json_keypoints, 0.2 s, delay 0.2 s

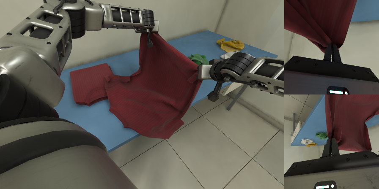R 597 158 1039, 58 46 -67, -62 78 0, 4. L 671 533 1114, 69 54 -48, -62 79 0, 5. Base. Head 42 45. Camera 100 55 1364, 53 47 -71, 67 -74 0
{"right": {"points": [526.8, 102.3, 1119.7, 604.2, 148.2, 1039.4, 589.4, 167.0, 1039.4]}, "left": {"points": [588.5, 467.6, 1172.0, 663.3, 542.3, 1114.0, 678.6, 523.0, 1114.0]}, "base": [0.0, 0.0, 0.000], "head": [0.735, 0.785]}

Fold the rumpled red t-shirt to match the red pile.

{"right": {"points": [513.2, 102.0, 1119.6, 589.3, 149.6, 1039.3, 576.9, 165.3, 1039.3]}, "left": {"points": [575.1, 468.1, 1171.3, 650.3, 542.4, 1113.3, 664.6, 524.3, 1113.3]}, "base": [12.2, 0.0, 0.000], "head": [0.733, 0.786]}
